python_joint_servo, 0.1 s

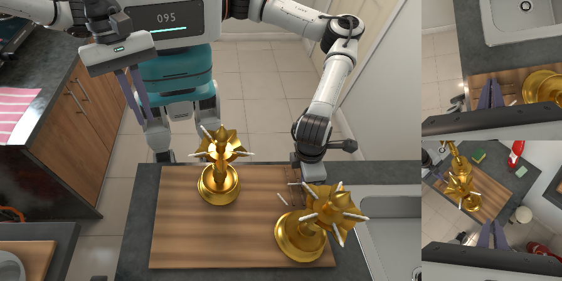R joints 133 35 -102 119 -71 77 64, 407 -89 290, 33 10 -94, 29 -96 0, 10. L joints 87 44 -100 84 -104 85 121, 536 327 35, 5 24 -97, 98 -21 0, 4. Torso joints 378. Base. Camera 781 -15 675, -58 12 -81, 21 98 -1
right.servo_j([2.327, 0.617, -1.786, 2.071, -1.237, 1.347, 1.115])
right.gripper.move(0.010)
left.servo_j([1.520, 0.763, -1.738, 1.471, -1.810, 1.492, 2.106])
left.gripper.move(0.004)
torso.move(0.378)
base.move(0.000, 0.000, 0.000)

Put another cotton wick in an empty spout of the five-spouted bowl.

right.servo_j([2.328, 0.618, -1.786, 2.072, -1.237, 1.347, 1.115])
left.servo_j([1.535, 0.765, -1.731, 1.486, -1.802, 1.513, 2.113])
left.gripper.move(0.000)
